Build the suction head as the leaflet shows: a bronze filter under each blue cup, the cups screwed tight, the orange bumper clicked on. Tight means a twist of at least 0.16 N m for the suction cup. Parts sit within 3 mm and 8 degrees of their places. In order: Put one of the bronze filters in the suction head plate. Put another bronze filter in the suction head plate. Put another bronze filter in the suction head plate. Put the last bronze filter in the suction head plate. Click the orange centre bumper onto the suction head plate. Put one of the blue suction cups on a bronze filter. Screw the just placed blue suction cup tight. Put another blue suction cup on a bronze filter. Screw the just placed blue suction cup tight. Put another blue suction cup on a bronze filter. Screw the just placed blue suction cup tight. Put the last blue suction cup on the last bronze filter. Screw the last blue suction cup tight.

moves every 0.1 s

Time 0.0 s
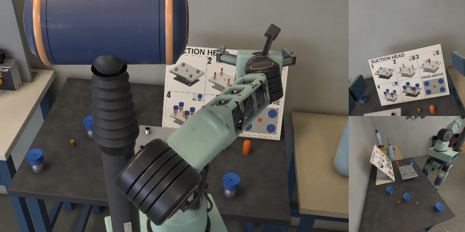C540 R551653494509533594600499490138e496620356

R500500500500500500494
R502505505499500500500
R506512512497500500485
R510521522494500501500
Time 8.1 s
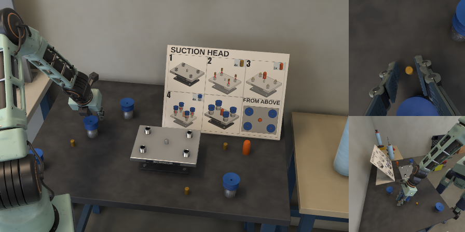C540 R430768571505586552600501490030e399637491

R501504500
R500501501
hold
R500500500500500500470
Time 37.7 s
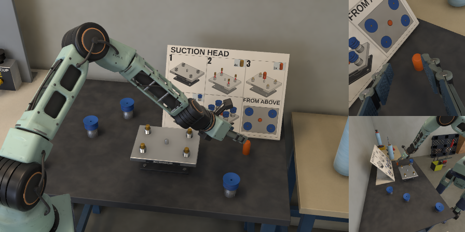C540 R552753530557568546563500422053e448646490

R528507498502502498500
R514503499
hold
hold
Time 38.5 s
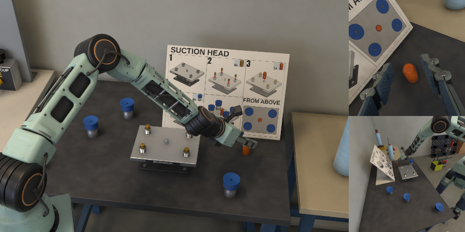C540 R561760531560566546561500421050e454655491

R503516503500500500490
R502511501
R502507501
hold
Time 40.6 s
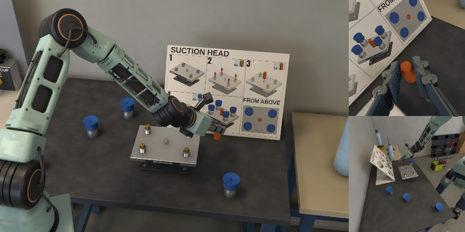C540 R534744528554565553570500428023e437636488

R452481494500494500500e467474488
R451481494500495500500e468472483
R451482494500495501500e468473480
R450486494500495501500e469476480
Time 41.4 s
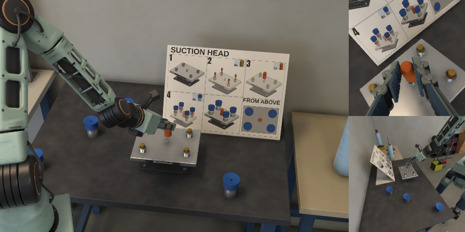C540 R496737523547565560579500438023e411621479

R495514500
hold
hold
hold
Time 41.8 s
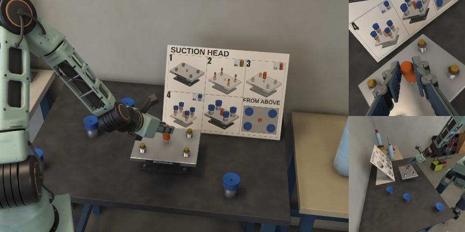C540 R495740523546565560580500440023e411624481

hold
R500502500
R500504499
R500505500
R500505500
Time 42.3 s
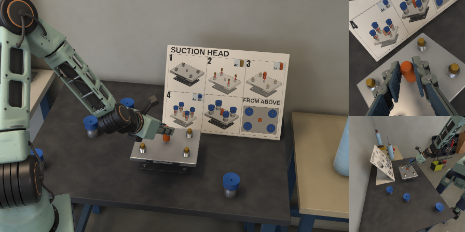C540 R495742523546565560580500440023e411625483

R500505500
R500505500
R500505500
R500505500
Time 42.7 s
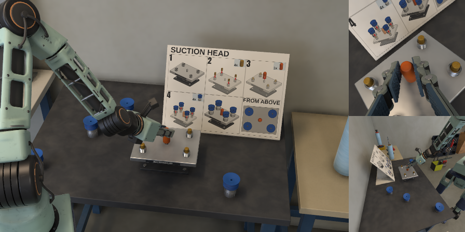C540 R495744523546565560580500440023e411628485

R500505500
R500506500
R500506499
R500505499
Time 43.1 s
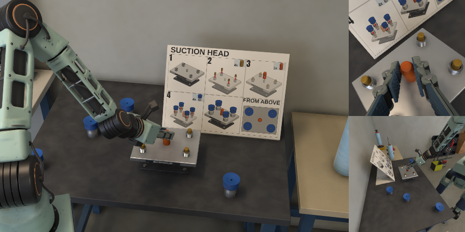C540 R495746523546565560580500440023e411630487

R500506499
R500507499
R500500500
hold
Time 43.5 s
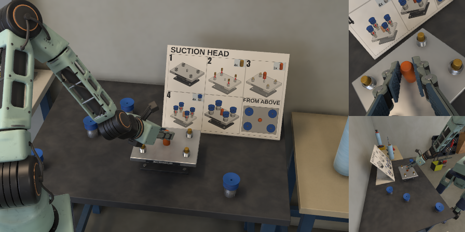C540 R495746523546564561580500440023e411630487

hold
hold
hold
hold
R500501499500500500515
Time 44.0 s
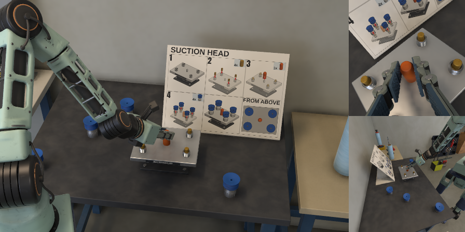C540 R495746523546565561580500440023e411630487

R500501499499500500513
hold
hold
hold
hold
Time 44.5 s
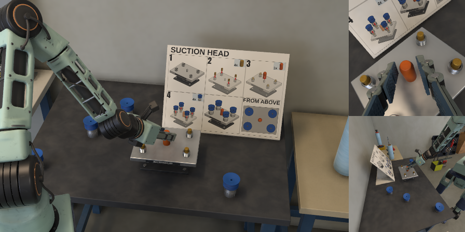C540 R495747523546565560580500440036e411630487

R497489500499499500505
R493480499497497500513
R484483498490489501500
R476490498483480501510
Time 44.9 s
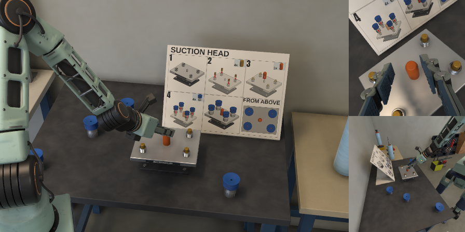C540 R491741522541570559584496446049e411621478

R472496498480474500500
R468499497480471498514
R466501497481466497500
R463502497482462496518e503491486
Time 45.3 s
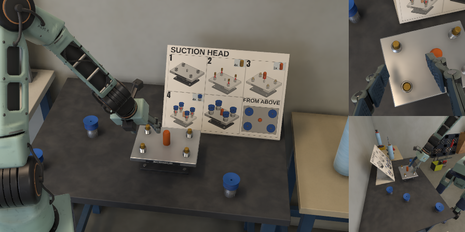C540 R477740521520585549598483490069e416610464

R459504496482456493500
R454506496483451491500
R452507495484447490500
R452508495485446489500
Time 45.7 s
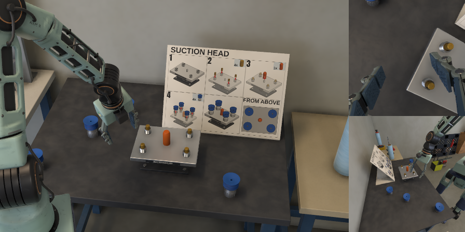C540 R460741520504594535581477554082e411609462

R452508495487446489500
R452507495489446490500
R452506495490446492500
R452506496491446493500
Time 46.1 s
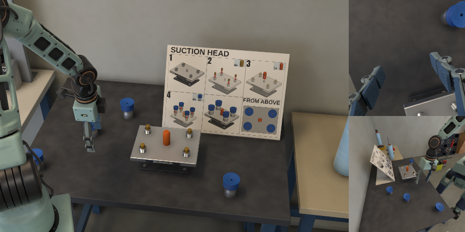C540 R436745518499599515499485599082e402609462

R451507496492444494500
R452507496494445495500e485503499
R451507496495445497500
R451507496495445498500
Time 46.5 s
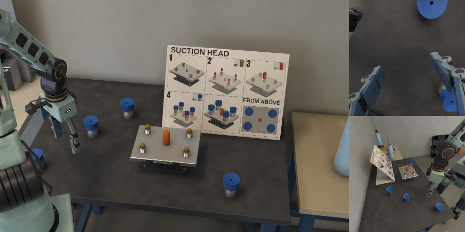C540 R414748516500600504423497564082e396610461

R451507496496445499500
R452507496498446500500
R459505497499454500500
R470503497499466501500
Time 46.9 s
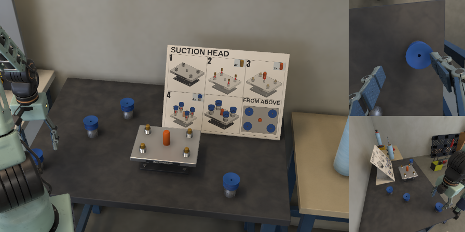C540 R396751515501600500400501497082e392611461

R484502498499481501500
R495501500
hold
hold
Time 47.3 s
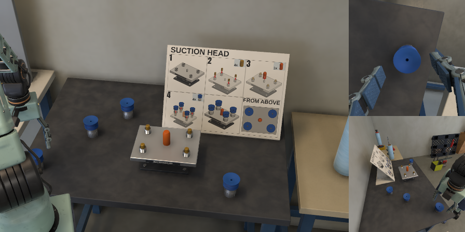C540 R390751514500600500404500473082e392612462

R500510499
R499520499501500500489
R499521500
R500517500500500501488
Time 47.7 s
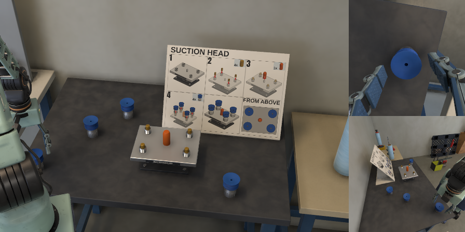C540 R389758514500600500404500473071e391615466

R500511499
R500506500
R500503500
R500501500
